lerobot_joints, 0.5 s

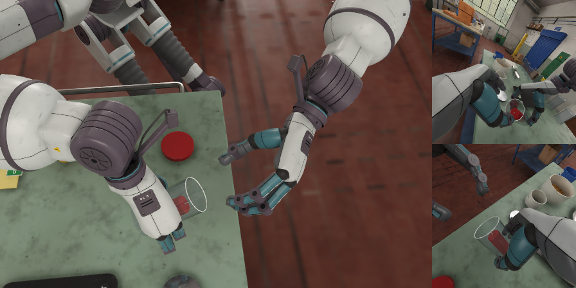R joints 92 97 -47 120 92 -82 53, 535 -496 96, -30 29 -91, 84 -38 -39, 63, tips 22 17 153, 29 100 155, 6 100 155. L joints 138 10 -102 94 132 -15 38, 621 -393 171, -57 -66 -49, -76 65 1, 67, tips 21 -14 153, 30 -102 155, 6 -102 155. Torso joints 291. Camera 833 -713 845, -35 44 -83, 77 63 1
{"right_j1.pos": 91.8, "right_j2.pos": 97.4, "right_j3.pos": -46.8, "right_j4.pos": 120.5, "right_j5.pos": 92.0, "right_j6.pos": -81.9, "right_j7.pos": 53.4, "right_grip.pos": 53, "right_thumb_x.pos": 21.6, "right_thumb_y.pos": 16.5, "right_thumb_z.pos": 153.3, "right_index_x.pos": 29.4, "right_index_y.pos": 99.6, "right_index_z.pos": 155.0, "right_middle_x.pos": 6.2, "right_middle_y.pos": 100.5, "right_middle_z.pos": 154.8, "left_j1.pos": 137.6, "left_j2.pos": 10.1, "left_j3.pos": -102.4, "left_j4.pos": 94.0, "left_j5.pos": 132.3, "left_j6.pos": -14.6, "left_j7.pos": 38.1, "left_grip.pos": 57, "left_thumb_x.pos": 21.0, "left_thumb_y.pos": -14.4, "left_thumb_z.pos": 153.2, "left_index_x.pos": 29.9, "left_index_y.pos": -102.1, "left_index_z.pos": 154.5, "left_middle_x.pos": 5.7, "left_middle_y.pos": -102.0, "left_middle_z.pos": 154.6, "t1.pos": 290.9}

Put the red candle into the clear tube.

{"right_j1.pos": 93.7, "right_j2.pos": 105.4, "right_j3.pos": -56.3, "right_j4.pos": 122.6, "right_j5.pos": 102.5, "right_j6.pos": -56.8, "right_j7.pos": 48.5, "right_grip.pos": 40, "right_thumb_x.pos": 22.7, "right_thumb_y.pos": 38.0, "right_thumb_z.pos": 150.3, "right_index_x.pos": 29.7, "right_index_y.pos": 86.2, "right_index_z.pos": 153.3, "right_middle_x.pos": 5.9, "right_middle_y.pos": 90.9, "right_middle_z.pos": 152.5, "left_j1.pos": 139.1, "left_j2.pos": 13.0, "left_j3.pos": -98.3, "left_j4.pos": 92.6, "left_j5.pos": 132.8, "left_j6.pos": -21.0, "left_j7.pos": 38.7, "left_grip.pos": 84, "left_thumb_x.pos": 20.9, "left_thumb_y.pos": 2.7, "left_thumb_z.pos": 153.3, "left_index_x.pos": 30.0, "left_index_y.pos": -118.4, "left_index_z.pos": 154.6, "left_middle_x.pos": 5.7, "left_middle_y.pos": -118.2, "left_middle_z.pos": 154.7, "t1.pos": 289.9}
